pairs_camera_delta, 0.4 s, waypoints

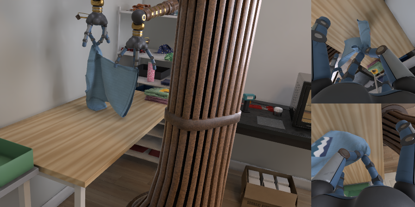R -121 -219 1604, -9 94 32, 16 33 -93, 0, tips 0 -12 178, 115 0 177, 1 6 174, -116 0 177. L -358 -367 1643, -9 94 32, -91 -21 36, 0, tips 0 11 177, 116 0 177, 0 -7 174, -128 0 172. Base. Camera 1427, 9 -94 -32

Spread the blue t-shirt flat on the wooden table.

R: position x=-6 y=-24 z=-65 rotation rx=-0.1 ry=+0.0 rz=-0.1 thumb thumb_x=+0 thumb_y=+20 thumb_z=-13 index index_x=+1 index_y=+0 index_z=+0 middle middle_x=+0 middle_y=-23 middle_z=-17 ring ring_x=+0 ring_y=+0 ring_z=+0 | L: position x=-17 y=-5 z=-55 rotation rx=-0.1 ry=-4.5 rz=-1.6 thumb thumb_x=+0 thumb_y=-19 thumb_z=-13 index index_x=+0 index_y=+0 index_z=+0 middle middle_x=+0 middle_y=+24 middle_z=-17 ring ring_x=-1 ring_y=+0 ring_z=-1 | base forward=+0 left=+0 turn_left=+0.0
